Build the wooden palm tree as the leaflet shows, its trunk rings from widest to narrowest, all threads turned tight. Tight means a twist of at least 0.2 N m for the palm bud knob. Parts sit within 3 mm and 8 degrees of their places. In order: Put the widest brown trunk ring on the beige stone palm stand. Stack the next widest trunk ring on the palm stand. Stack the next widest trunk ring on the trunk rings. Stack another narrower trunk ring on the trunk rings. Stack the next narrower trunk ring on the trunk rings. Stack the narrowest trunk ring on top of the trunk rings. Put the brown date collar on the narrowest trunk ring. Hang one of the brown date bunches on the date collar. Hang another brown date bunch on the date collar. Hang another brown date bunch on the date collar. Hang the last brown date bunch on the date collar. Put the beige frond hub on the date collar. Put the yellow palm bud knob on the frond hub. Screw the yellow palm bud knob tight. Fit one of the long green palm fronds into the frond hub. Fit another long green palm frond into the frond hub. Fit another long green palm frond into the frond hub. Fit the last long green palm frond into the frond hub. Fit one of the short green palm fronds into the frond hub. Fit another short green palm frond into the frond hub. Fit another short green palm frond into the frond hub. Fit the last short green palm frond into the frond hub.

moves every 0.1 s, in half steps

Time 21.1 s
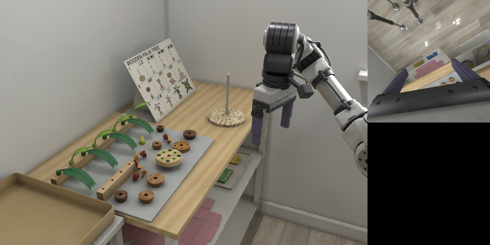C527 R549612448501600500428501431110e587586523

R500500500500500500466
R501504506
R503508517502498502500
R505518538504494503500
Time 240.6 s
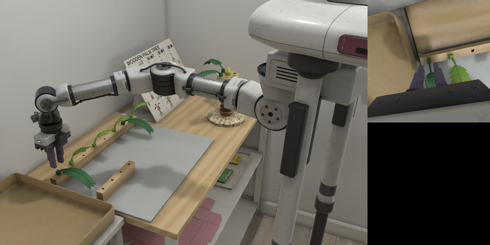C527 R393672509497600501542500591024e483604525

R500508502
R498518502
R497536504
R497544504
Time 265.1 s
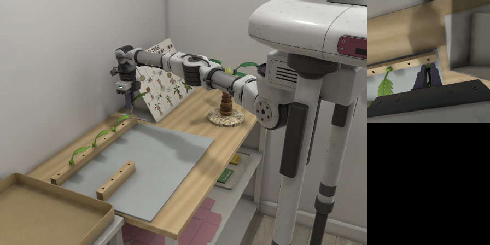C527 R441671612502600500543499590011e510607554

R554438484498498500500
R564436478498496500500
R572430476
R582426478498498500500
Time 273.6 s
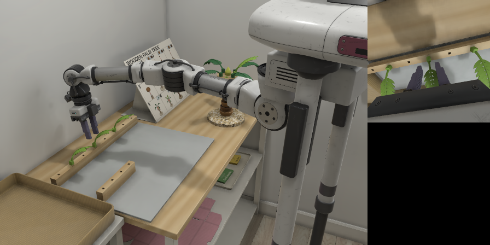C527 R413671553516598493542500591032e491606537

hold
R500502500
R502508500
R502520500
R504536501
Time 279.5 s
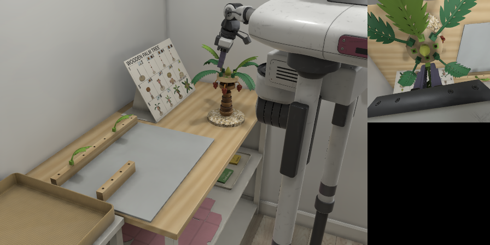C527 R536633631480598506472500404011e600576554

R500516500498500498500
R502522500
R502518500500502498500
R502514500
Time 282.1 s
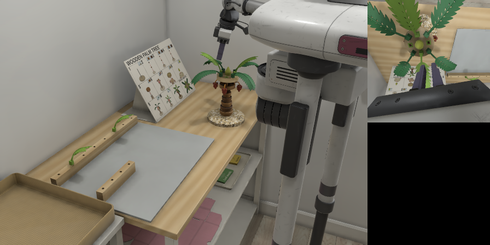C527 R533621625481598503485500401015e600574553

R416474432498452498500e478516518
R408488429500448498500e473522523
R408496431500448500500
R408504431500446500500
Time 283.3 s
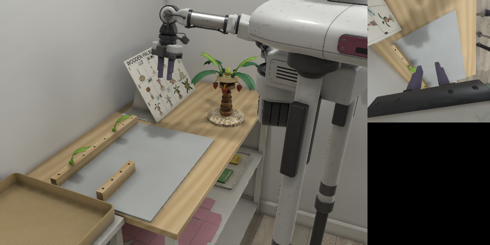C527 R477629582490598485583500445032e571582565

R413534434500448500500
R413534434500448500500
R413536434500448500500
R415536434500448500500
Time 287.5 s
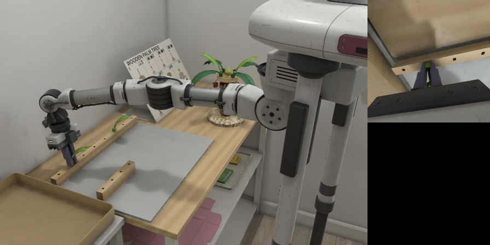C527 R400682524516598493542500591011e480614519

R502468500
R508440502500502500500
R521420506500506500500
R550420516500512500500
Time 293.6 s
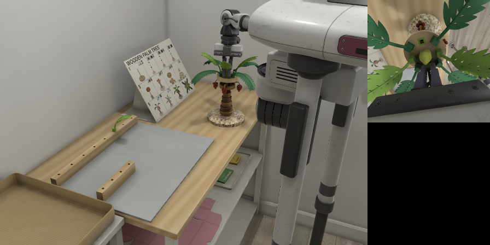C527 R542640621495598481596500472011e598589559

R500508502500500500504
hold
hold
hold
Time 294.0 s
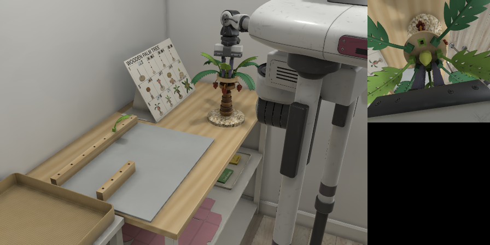C527 R542640621495598481596499472015e598589559

hold
hold
hold
R500490502
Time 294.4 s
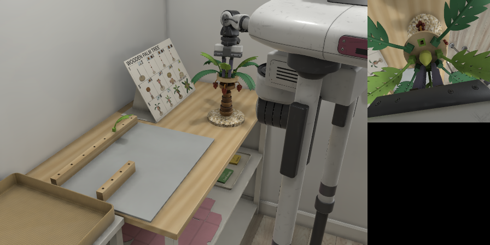C527 R542640621495598481596499472014e598589559

R501472504
R500440508
R496418509500498500500
R465424509502490500500
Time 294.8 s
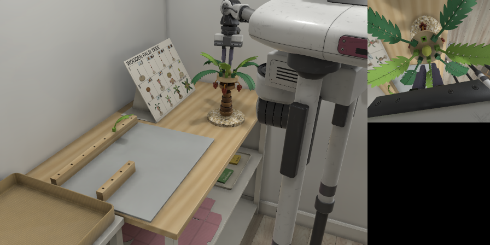C527 R542628623495598481596499473015e594584560

R431444509502480500517
R403468507504472499500
R393486505504468499500
R390504499504466499500
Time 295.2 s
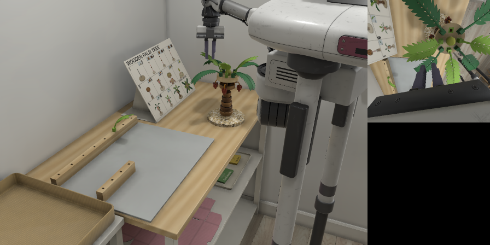C527 R522622624499598482600500493022e578581563

R390514490504466499500
R389524482506468501500
R393528477506468501500
R395534473504466501500
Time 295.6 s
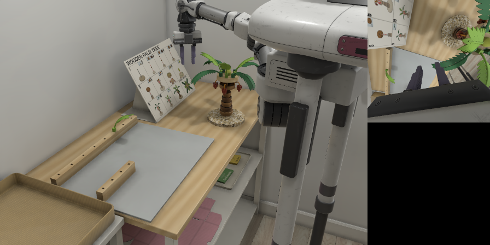C527 R500627620503599486599499517032e563583566

R398536471504466501500
R398540469504468503500
R398540468505468503500
R401544464505468503500
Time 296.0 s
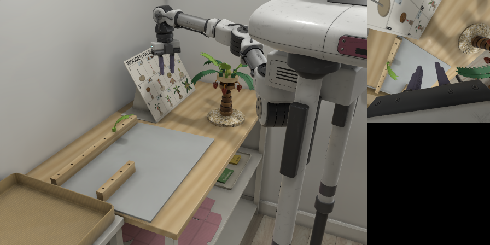C527 R479635614505599490592500540032e549587566

R403544462504468503500
R406548461504468503500
R406552459504466503500
R409554455504466503500
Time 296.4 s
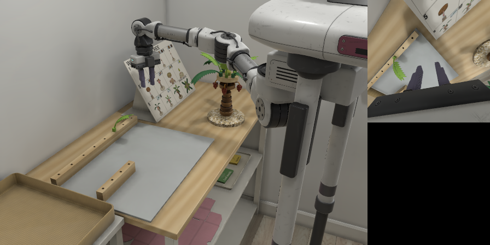C527 R459645606505600493580500560032e535592564

R413556454504468503500
R416558453504468503500
R418560451503468505500
R421562448503466505500
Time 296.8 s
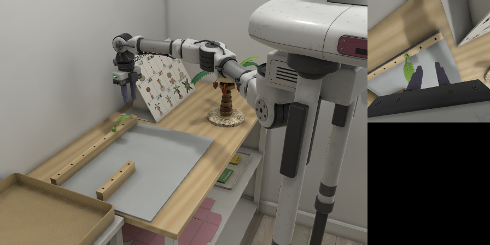C527 R442658596504600496564500577032e522598560

R427566447503468505500
R433564448503470505500
R442558452504472503500
R456544463502480502500
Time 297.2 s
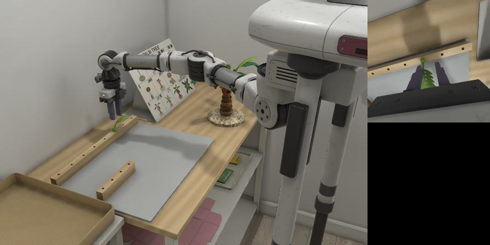C527 R428670586503600499546500589032e512605555

R472528476502488502500
R488512489500494502500
hold
R502500500500500500500
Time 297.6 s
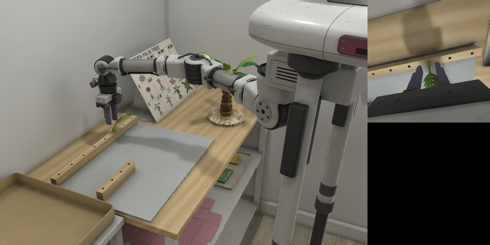C527 R426673584502600499542500591032e509607553

hold
hold
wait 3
R502498500
hold
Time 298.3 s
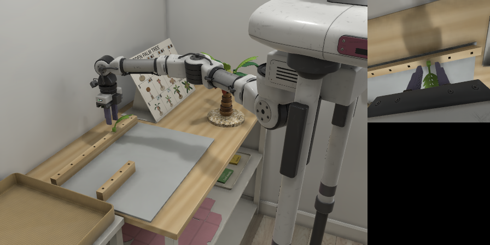C527 R426673584502600499542500591032e510607554

hold
hold
R502508498
R505518497
R505534495500502500500
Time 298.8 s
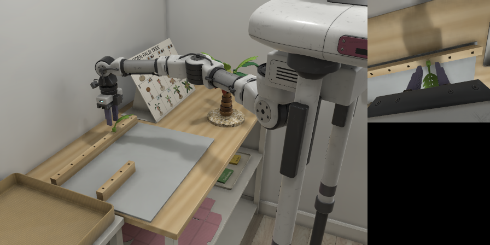C527 R427674583502600499542500591032e510608554

R505544497
R502540498
R502526498
R500512500
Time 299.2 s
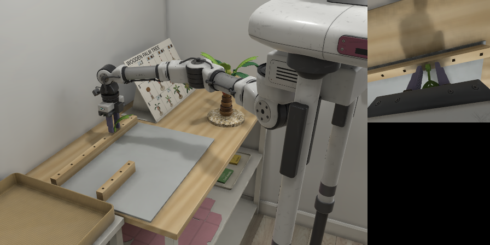C527 R427681583502600499543500590032e511611555

R500504500
hold
hold
R500500500500500500468
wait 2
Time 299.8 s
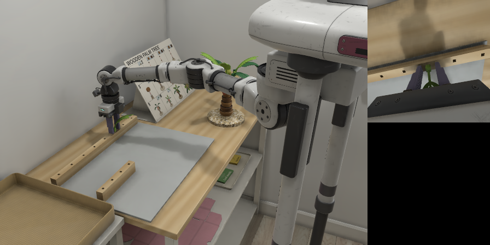C527 R427682583502600499543500590032e511612555

hold
hold
hold
R500498500
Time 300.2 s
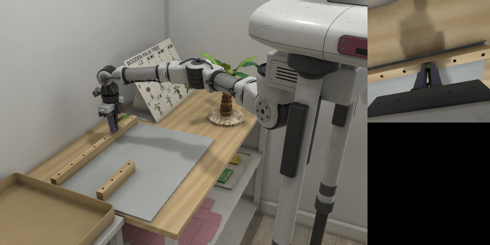C527 R427682583502600499543500590011e511612554

R500486500
R500470500
R504442503500498500500
R513418507500494500500
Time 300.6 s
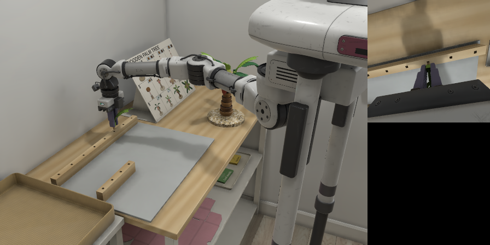C527 R428674583502600499542500591011e512608555

R536410515500486500500
R558414526500476498500
R571418532500470498500
R573418533498468498500
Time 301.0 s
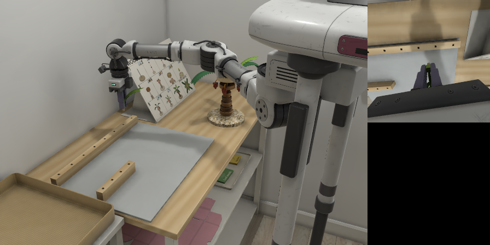C527 R438658587502600500529499596011e522598560

R575420533498470498500
R577424534500470500500
R580428536500468500500
R582428537498468498500
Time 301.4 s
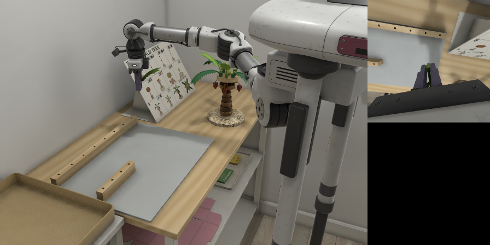C527 R456640595502600501503499600011e537590564

R582430537498468498500
R582432537500468498500
R584432539500470498500
R584434539500470498500
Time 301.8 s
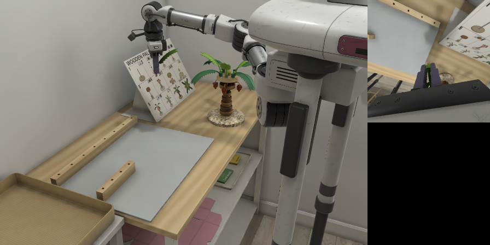C527 R471628602503600501484500599011e550583565

R586436540500468498500
R586436540500468498500
R586436540500470500500
R588440540500468500500
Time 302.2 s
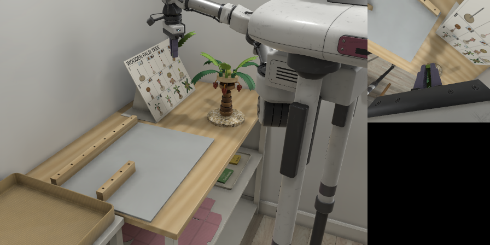C527 R491613611502600502460499592011e562578564

R592446541500466498500
R593454543500464498500
R595468543500462498500
R595484543500462498500
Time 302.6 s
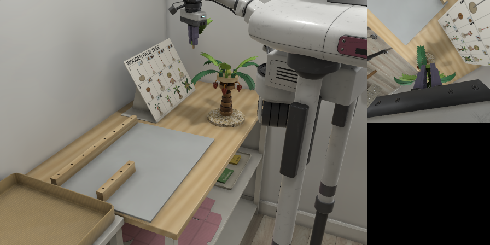C527 R511604620503600503437500578011e572574562

R593504543500462498500
R589522542500460498500
R586542540500460498500
R582558539502462498500
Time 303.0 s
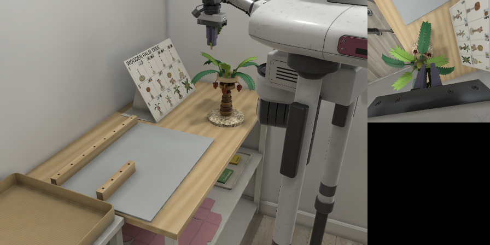C527 R529610628502600503418500557011e582577561

R577572536502462498500
R571582532500464498500
R560584528500468500500
R550578524500474500500
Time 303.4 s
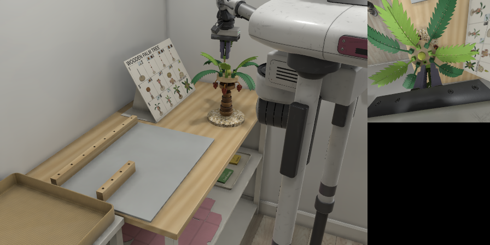C527 R541624633502600504407500538011e593586561

R535558517502480500500
R522536511502488500500
R509516504
R504506501500498498500
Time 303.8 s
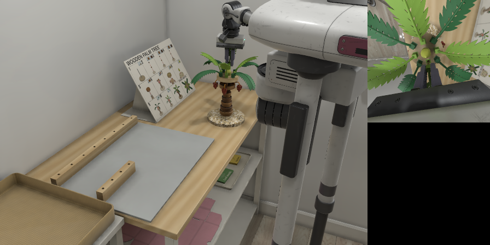C527 R547633636501600505404499529011e597591560

R500500500
hold
R500500500
R500510500
R500520502498500500500
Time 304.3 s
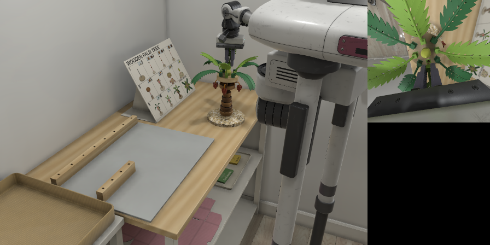C527 R547634636502600505404500528011e596591560

R500520502
R500516500
R500512498
R500512500
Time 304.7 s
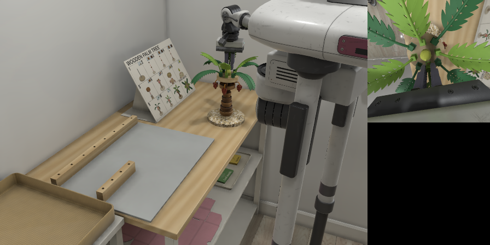C527 R547637636502600505404501528011e597593561

hold
hold
hold
R500504500
R500510500
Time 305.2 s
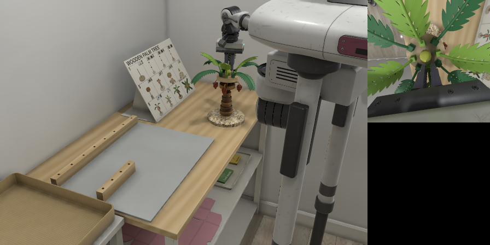C527 R547639636502600504404501528011e597594561

R500514500
R500512500500500500510
R500506500500500500504
hold
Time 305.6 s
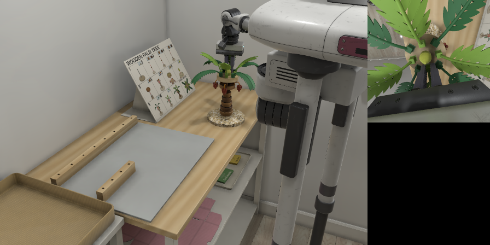C527 R547641636502600504404501528014e597595561

hold
hold
hold
hold
hold
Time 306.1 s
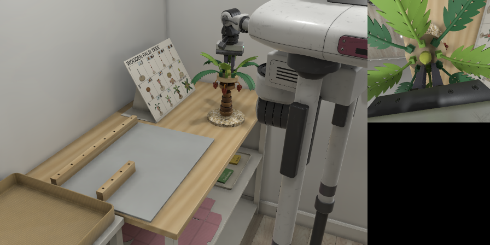C527 R547641636502600504404501528014e597595561

R500488500
R498470498
R500438490
R501414476500500500535
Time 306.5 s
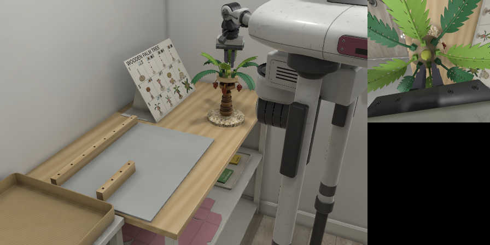C527 R547632635502600505404501528015e597592560

R504406458
R503406442
R507410436
R505418442e523466476
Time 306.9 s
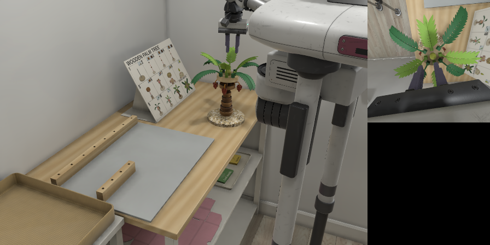C527 R548613623502600505404501528033e601582555

R504440458
R503462474
R501482486
hold
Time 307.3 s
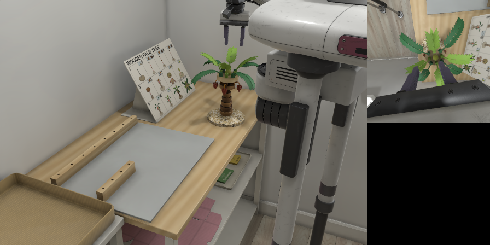C527 R548606618502600505404501528050e603578553

hold
hold
hold
hold
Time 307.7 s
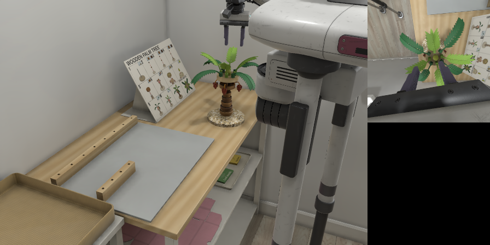C527 R548606618502600504404501528050e603578553

hold
hold
hold
hold
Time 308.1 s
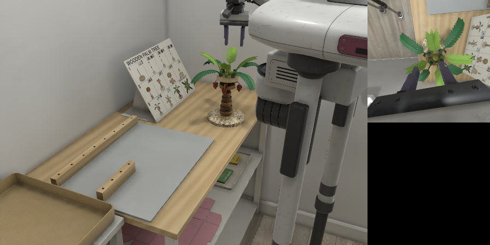C527 R548606618502600504404501528050e603578553

done
